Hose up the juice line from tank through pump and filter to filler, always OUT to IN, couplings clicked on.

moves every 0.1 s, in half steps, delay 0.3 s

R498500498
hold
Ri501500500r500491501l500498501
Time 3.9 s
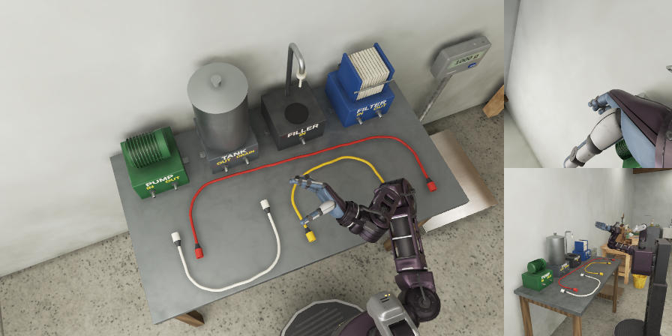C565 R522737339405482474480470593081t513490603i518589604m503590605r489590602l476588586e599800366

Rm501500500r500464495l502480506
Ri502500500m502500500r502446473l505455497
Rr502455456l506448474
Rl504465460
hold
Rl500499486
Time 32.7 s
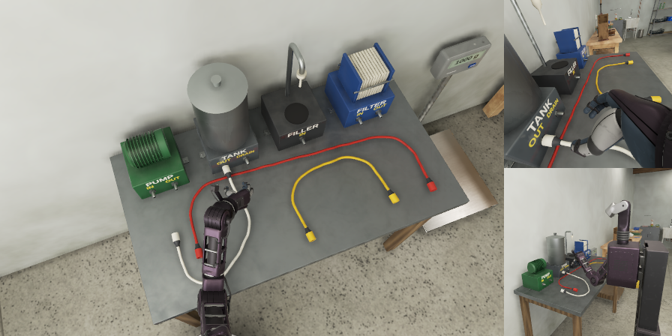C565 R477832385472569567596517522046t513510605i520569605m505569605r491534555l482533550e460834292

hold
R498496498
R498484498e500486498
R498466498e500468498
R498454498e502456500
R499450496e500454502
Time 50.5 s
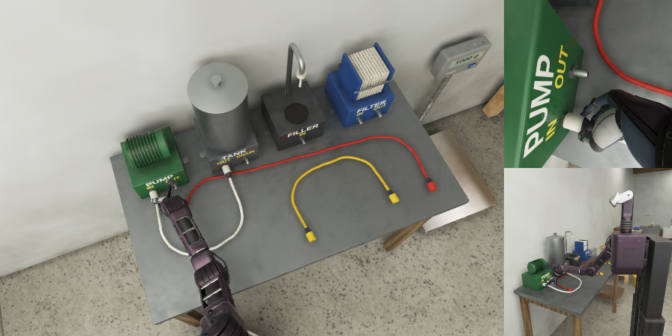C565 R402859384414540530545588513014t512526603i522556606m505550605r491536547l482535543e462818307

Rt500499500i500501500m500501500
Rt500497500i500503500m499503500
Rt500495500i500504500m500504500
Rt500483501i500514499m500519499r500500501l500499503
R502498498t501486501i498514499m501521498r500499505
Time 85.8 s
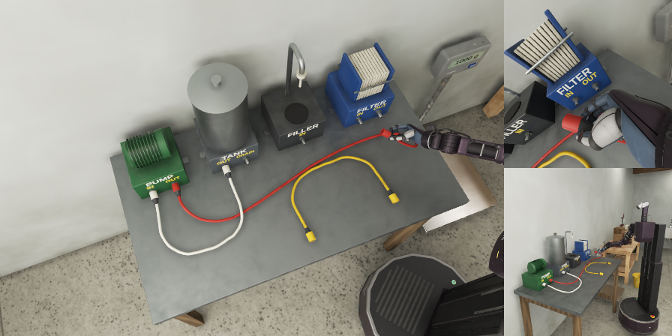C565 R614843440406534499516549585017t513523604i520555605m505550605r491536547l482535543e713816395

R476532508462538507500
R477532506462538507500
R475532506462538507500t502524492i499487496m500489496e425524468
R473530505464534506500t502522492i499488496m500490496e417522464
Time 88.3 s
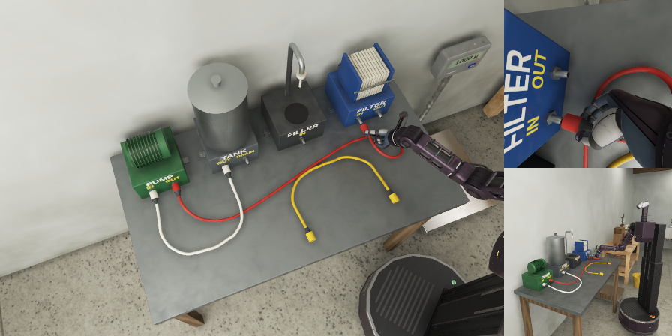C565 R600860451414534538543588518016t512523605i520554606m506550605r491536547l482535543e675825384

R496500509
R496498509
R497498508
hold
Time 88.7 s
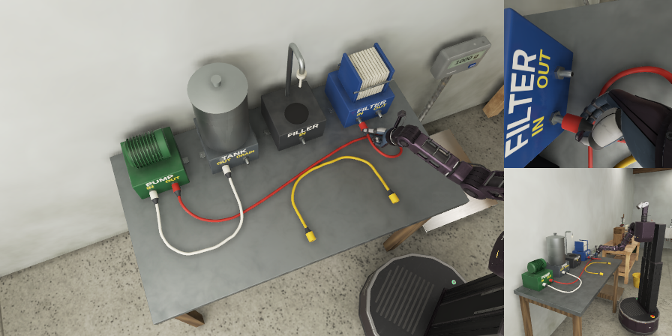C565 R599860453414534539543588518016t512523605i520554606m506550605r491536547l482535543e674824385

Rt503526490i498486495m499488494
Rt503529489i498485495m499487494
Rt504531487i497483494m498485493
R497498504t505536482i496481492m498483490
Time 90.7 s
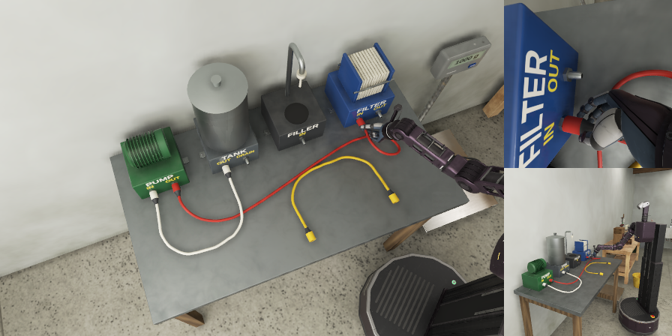C565 R597860458417538540546588512012t506525604i527550605m506549605r491536547l482535543e668820389

R492492509
R496494497
R499496494t510540479m498480489
R501496492
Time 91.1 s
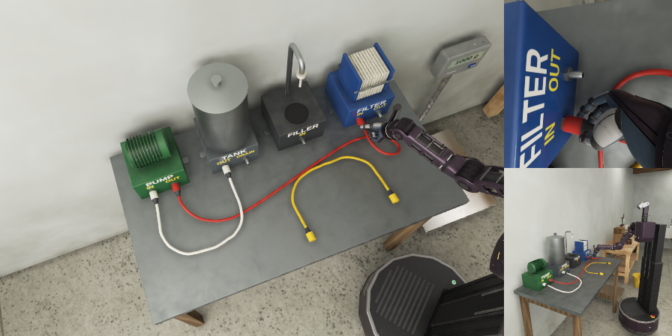C565 R597860458417537541546588513012t507525604i527550605m506549605r491536547l482535543e668820389

R501496492502500500500
hold
hold
Rt509539480i489482493
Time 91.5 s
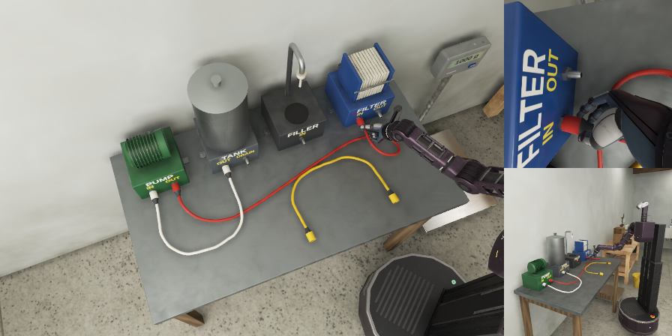C565 R597860458417537542545588513012t508524604i528550605m505548605r491536547l482535543e669822388

Rt507529488i491490496m499490494r500499501l500500501
R501498496t505505498i494504500m500507499r500499503l501499504
Rt504488500i500513500m500518500r500498507l501497505
R501500494t504484500i500515500m501520500l500498506
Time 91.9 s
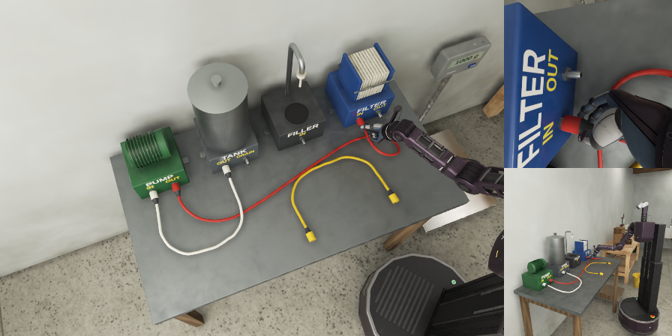C565 R597860458417536542545588513014t509524605i522553606m505549606r491536547l482535543e669822388

Rt503483500i498514499m500516500l500499505
Rt501491499i498506499m500510499r500499503l500500504
Rt500498500m500507499r500500501
Ri500499500m500507499r500500501l500501502
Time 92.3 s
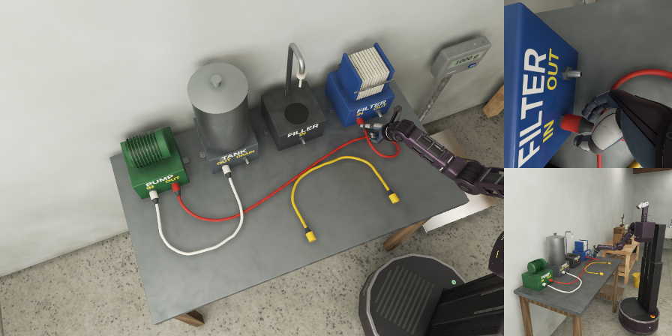C565 R597859457416536541545588514046t513509605i521569605m505566605r491534554l482532549e669821388

Rm500506500
Rt500501500m500506500
Rt500501500
hold
Rl500500499
R505504497
R510496492502500500500
R519486483502500502500
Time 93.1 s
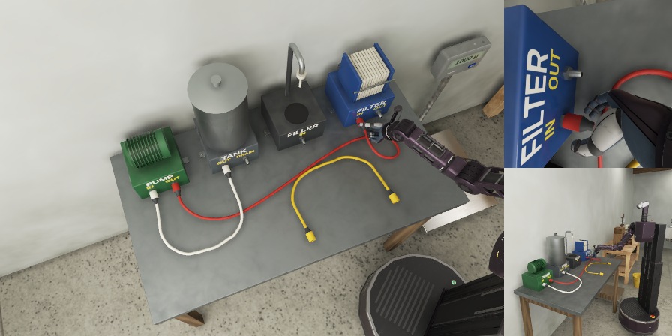C565 R596859457416536541545588514047t513510604i520569605m505569605r491534556l482533551e669821388

R531470473503498505500m500503500e545520486
R539456466505498507500m500499500e556522482
R539448456506496509500m500496500e558522474
R531450453506496509500e552520469
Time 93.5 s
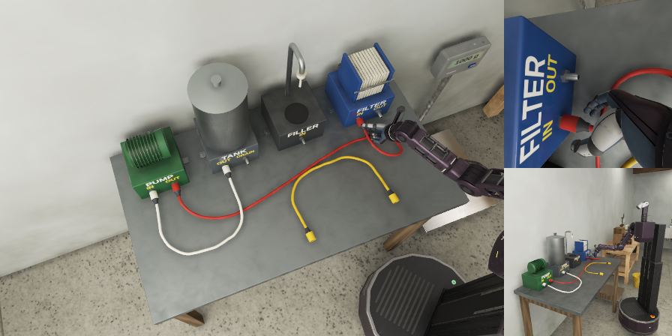C565 R600856455416535541544589515049t513510605i520569605m505573605r491534555l482533551e674824386

R522462457506496509500m500497500
R514474468506496509500
R505486483
hold
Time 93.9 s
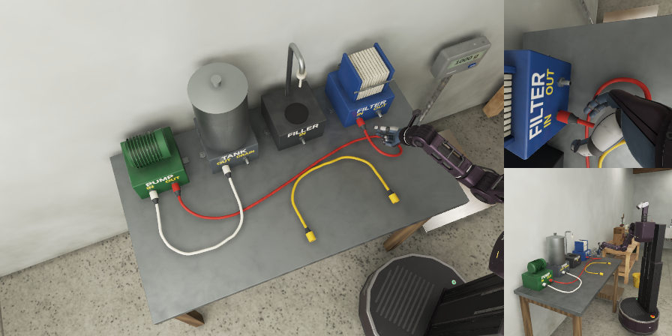C565 R608846445412527540537591520047t513510605i520569605m505569605r491534555l482533551e685828380

R498498498
hold
hold
R497500495500496500500
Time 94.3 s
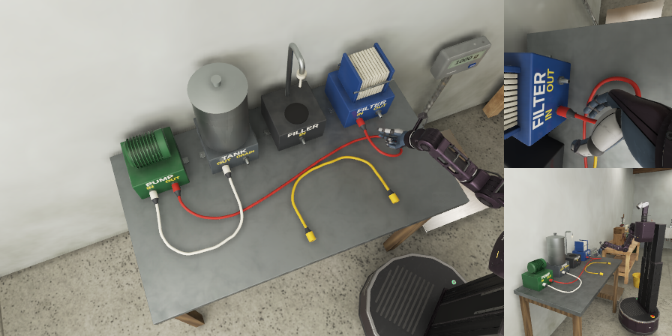C565 R608844444412525540535591521047t513510605i520569605m505569605r491534555l482533551e687829378

R488498490502490498500
R473494483505480497500
R458492472505470495500
R448490462507458493500
R442488453509448494500
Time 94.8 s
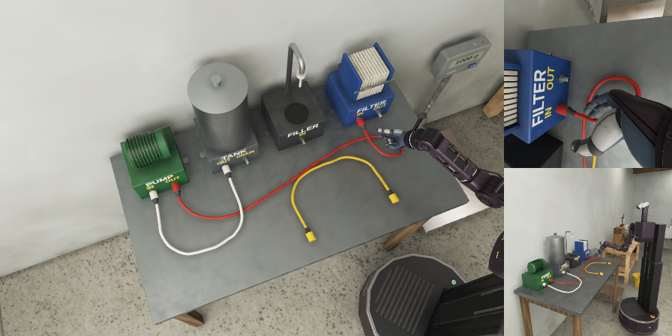C565 R606844443410525536535591524047t513510605i520569605m505569605r491534555l482533551e687828379

R437488442513440494500e485486526
R435486431518430493500e482484529
R439486422520422493500
R446488415521416494500
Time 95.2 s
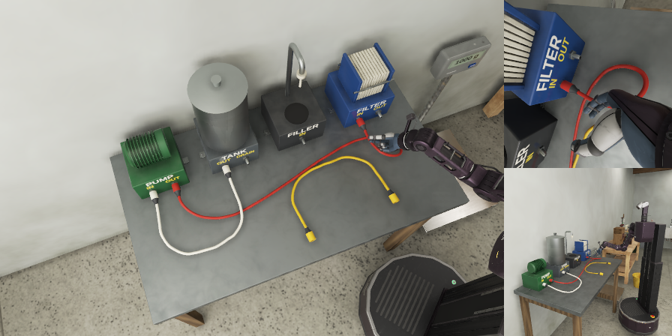C565 R593842431404528502526586543047t513510605i520569605m505569605r491534555l482533551e684826385

R457488411523410496500
R470492409525408498500
R484494410526404501500e487464548
R499496414526402505500e489458551
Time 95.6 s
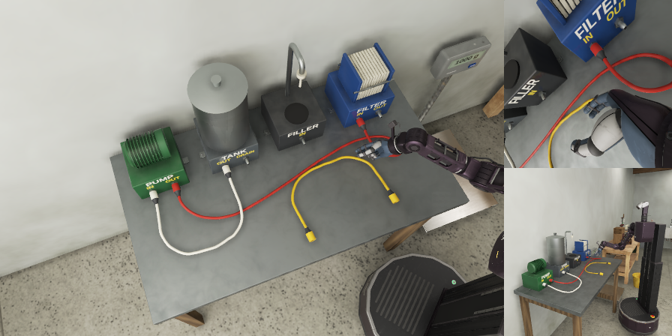C565 R582840413419536453498577563047t513510605i520569605m505569605r491534555l482533551e680821392

R516498426523404508500e491456551
R528500438520406512500e491456547
R538500450518408515500e492454545
R545498464515412519500e494452544
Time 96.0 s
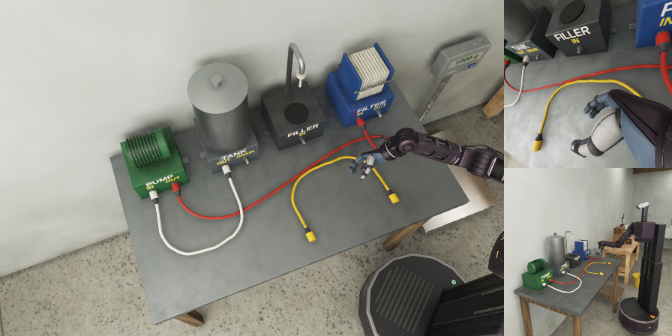C565 R582840396457545422457566562046t513510605i520569605m505569605r491534555l482533551e677813402

R549498478510420522500e499454540
R550496491506428525500e501452539
R551494501503436527500e504454533
R549492511501444529500e506454532
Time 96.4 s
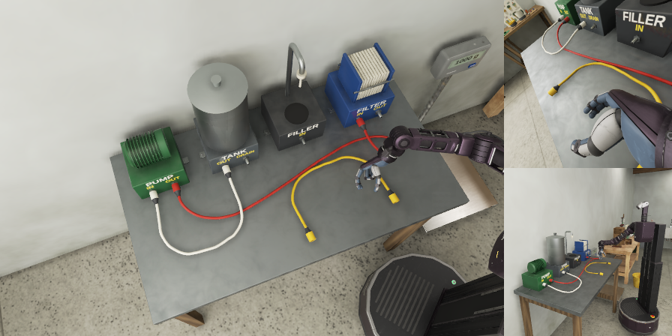C565 R592840387505553416420552528046t513510605i520569605m505569605r491534555l482533551e676804411

R545490518501450531500e507458528
R538488523498458532500e510460524
R536488527498466532500e510462522
R531488528499474530500e513466519
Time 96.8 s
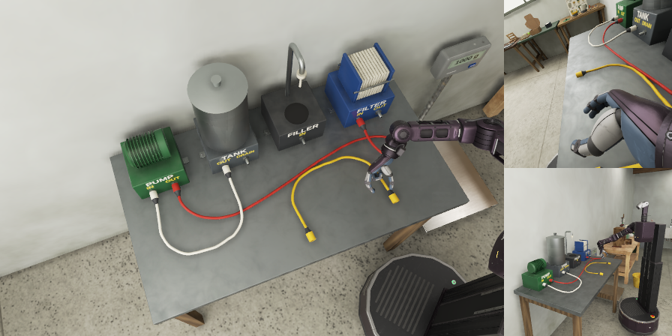C565 R603839388529559424407534490046t513510605i520569605m505569605r491534555l482533551e678795417

R528488527499480530500e513468517
R522488526501484529500e512472514
R518490526502488525500e510478512
R514492523500490520500e509482508
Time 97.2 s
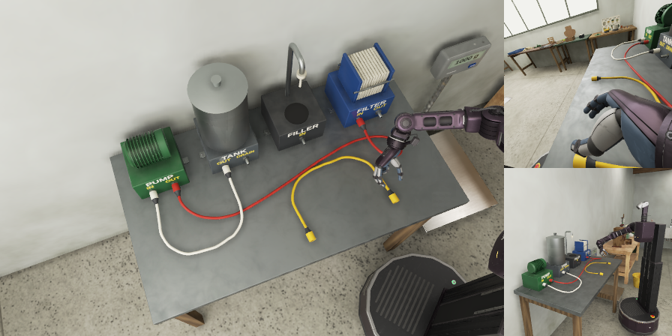C565 R610837395532565431406512468046t513510605i520569605m505569605r491534555l482533551e680787422

R511492518501494518500e509488506
R508494512502496513500e505488505
R505496505501498508500e504492503
hold
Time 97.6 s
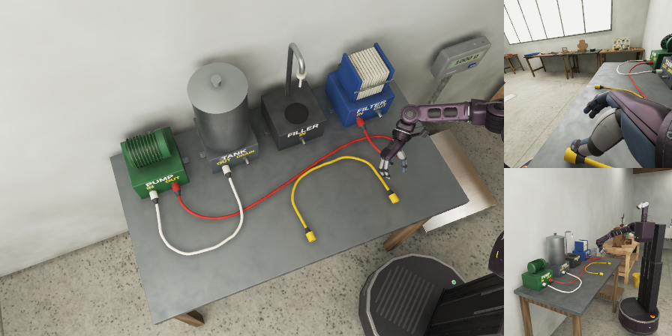C565 R613835401524570433408494461046t513510605i520569605m505569605r491534555l482533551e682783424

R500500500
hold
hold
R501500496
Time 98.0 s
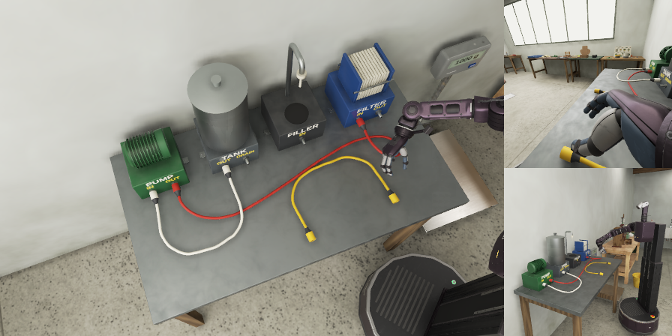C565 R614835402522571434409491460046t513510605i520569605m505569605r491534555l482533551e683782424

R501514496
R501530496502498500500
R501554496
R500570498
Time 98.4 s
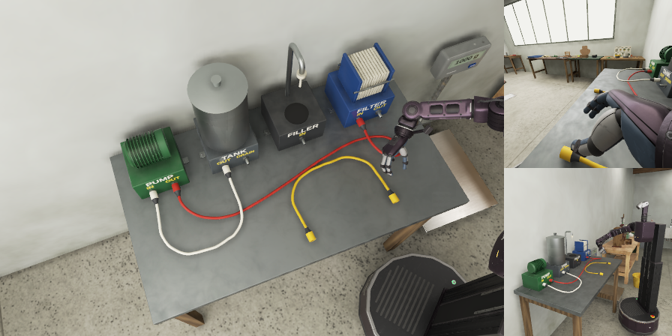C565 R614836402522571434409491460046t513510605i520569605m505569605r491534555l482533551e682783424

R500576498
R500568498
R501552496
R501532496
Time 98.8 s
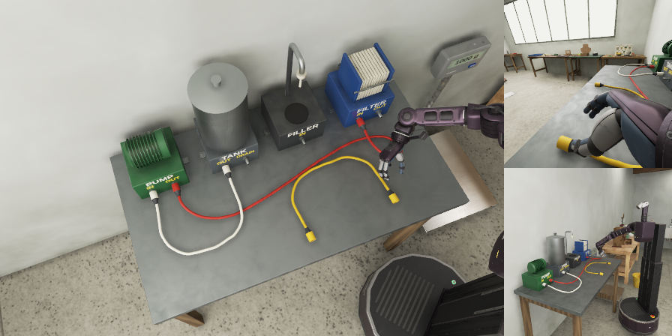C565 R614849402523572434409491459046t513510605i520569605m505569605r491534555l482533551e678790420

R500514498
R500504498
hold
hold
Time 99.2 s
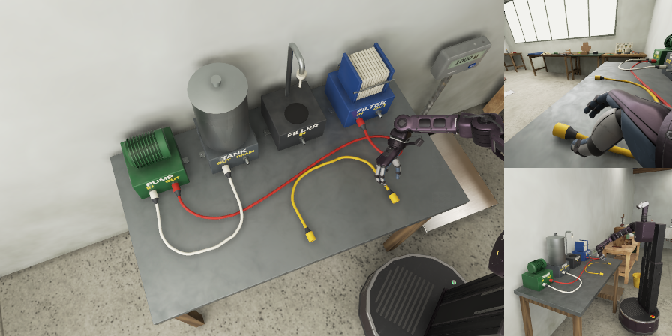C565 R614857402523572434409491459046t513510605i520569605m505569605r491534555l482533551e674795417

R503510486t500503500i500498500m500499500
R504522476t500513499i499494500m500494500r500500499l500500498e505506497
R508530467t500504500i500498500m500498500r500499500l500500499e505510495
R506532465t501515498i499492500m500492499r500500498l500500498
R508530469t500496500i501500500m500499500r500500501l500500501
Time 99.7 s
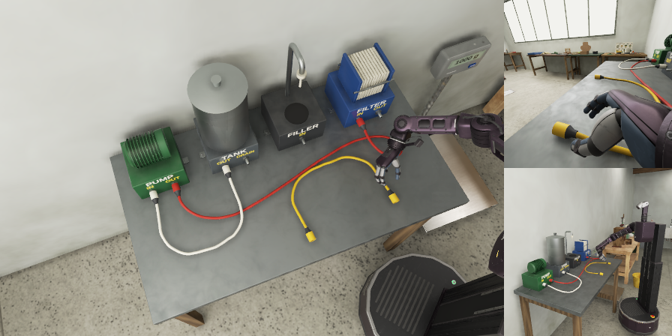C565 R615860400523572434409491459042t513513604i520567605m505568605r491534555l482533550e675796416

R507524475t500502500i500496500m500496500
R506518479t499501501i501496500m500496501
R505516483t500503500
R504508489t500503500i500495500m500496500
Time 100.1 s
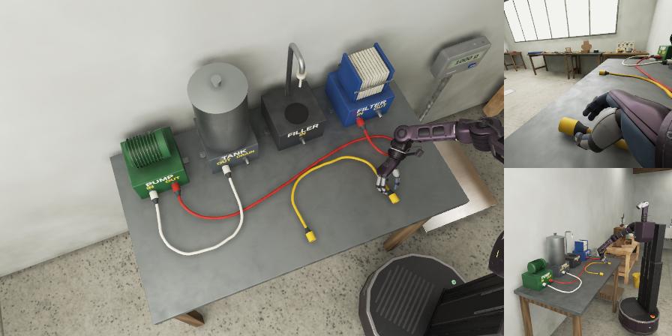C565 R616866394523572434409491459032t513518604i520563605m505563605r491534555l482533550e675799414

Rt500504500i500495500m500495500
Ri500495500
Rt500499500i500501500m500495500
R502504498i500501500m500495500
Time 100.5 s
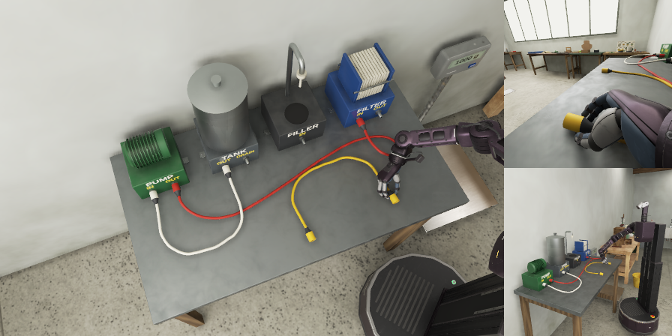C565 R617868392523572434409491459024t513522604i520557605m506558605r491534556l482533550e676800414

R502502498m500495500
R502490498m499495500
R502474498m499494500
R500452498t500505499i499497499m499498499
